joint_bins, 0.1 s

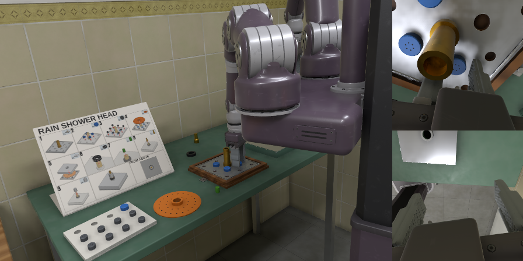R joints 56 14 20 105 0 41 -57, 263 -491 316, 0 0 -100, 0 -100 0, 94. L joints -50 69 16 73 0 22 54, 346 -154 32, 0 1 -100, 6 -100 -1, 34. Torso joints 853. Base. Camera -211 756 510, 61 -73 -31, -79 -61 -10

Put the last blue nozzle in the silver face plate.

128 128 128 128 128 128 128 255 128 125 128 130 128 129 128 93 128 128 128 128
